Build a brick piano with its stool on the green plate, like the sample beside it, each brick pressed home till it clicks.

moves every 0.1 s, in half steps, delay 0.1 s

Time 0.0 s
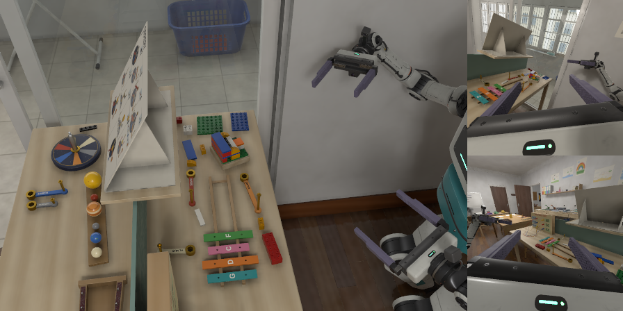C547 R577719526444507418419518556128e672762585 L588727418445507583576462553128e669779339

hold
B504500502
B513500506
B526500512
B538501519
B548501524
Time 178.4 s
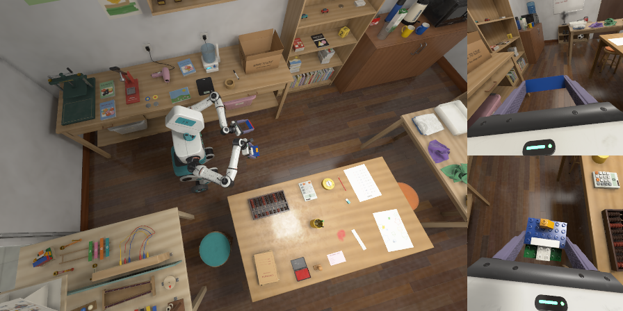C570 R538880400550587505511500401095e486834325 L533876464582538543546500411095e458834506

B518500499
B517500499
B517500499
B518500499
B518500499
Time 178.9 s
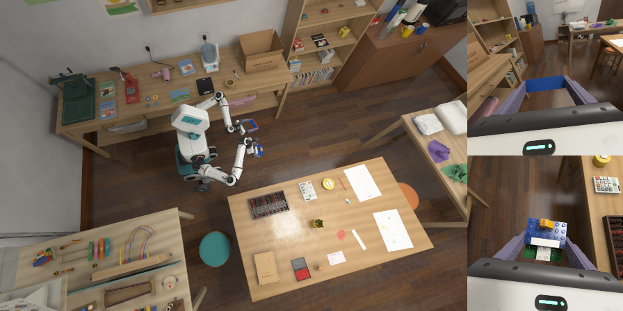C570 R547880402550587505510500401095e496834327 L543876466582538543546500411095e468834508

B518500499
B518500499
B518500499
B518500500
B518500500
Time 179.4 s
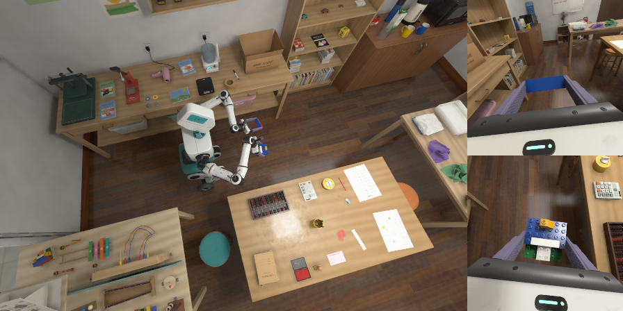C570 R557880404550587505510500400095e505834329 L552876468582538542546500411095e478834511

B517500499
B517500499
B518500499
B518500499
B518500499
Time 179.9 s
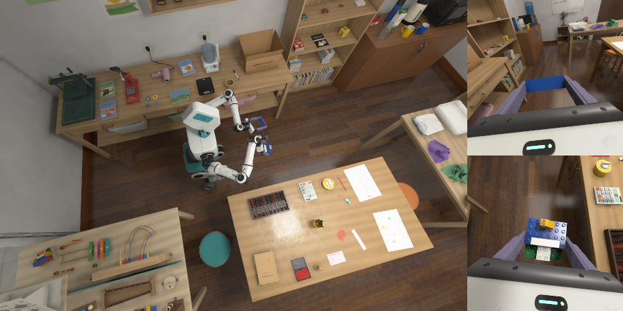C570 R566880406550587505510500400095e514834331 L562876470582538542545500411095e488834513

B517500499
B517500499
B517500499
B518500500
B518500500
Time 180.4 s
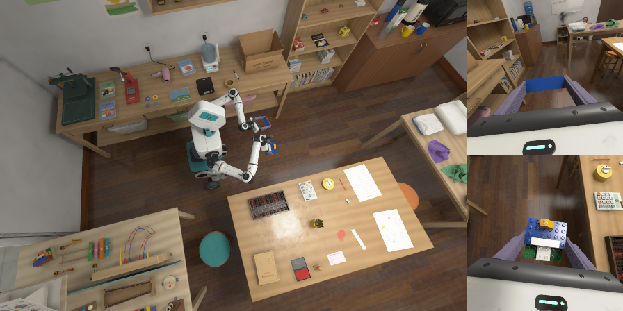C570 R576880407550587505509500400095e523834333 L572876472583538542545500411095e498834515

B517500499
B517499499
B517499499
B517500499
B516501499
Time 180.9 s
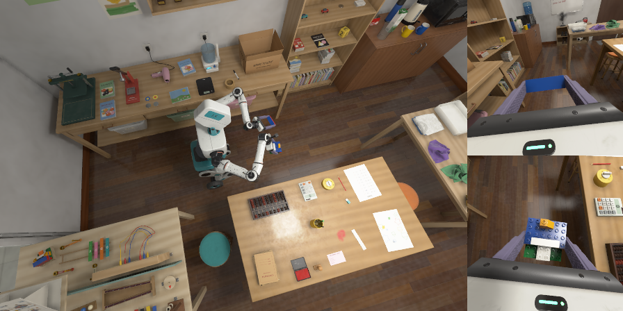C570 R584880409550587505509500400095e530834335 L580876473583538542545500411095e505834516

B516500499
B516500500
B516500500
B516500499
B516500499
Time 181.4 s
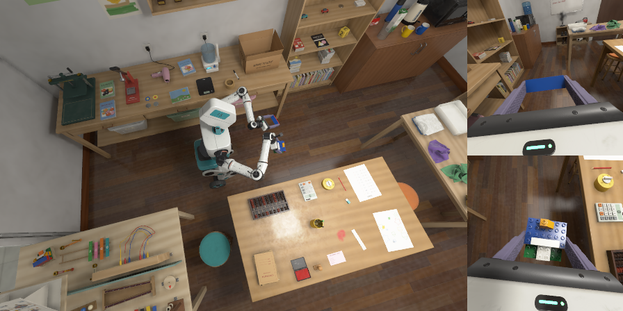C570 R594880411550587504509500400095e541834337 L590876476583538541545500411095e516834519

B516500499
B515500499
B515500499
B515500500
B515500500
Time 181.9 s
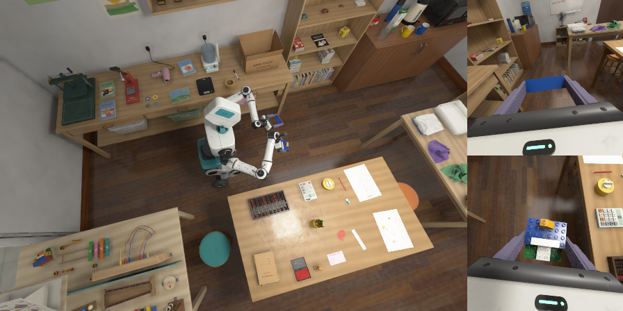C570 R602880412550587504509500400095e549834339 L598876477583538541544500410095e524834521

B514500499
B514500499
B514500499
B514500500
B514500500
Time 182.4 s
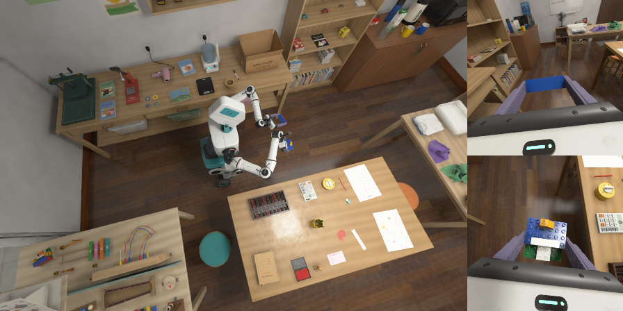C570 R609880414550587504508500400095e556834340 L606876478583538541544500410095e532834522

B513500499
B513500499
B513500499
B512500500
B512500500
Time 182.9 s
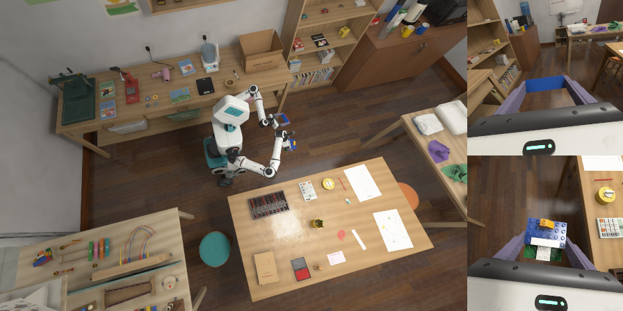C570 R617880415550587504508500400095e563834342 L613876480583538541544500410095e539834524

B512500499
B512500499
B511500500
B511500500
B510500499
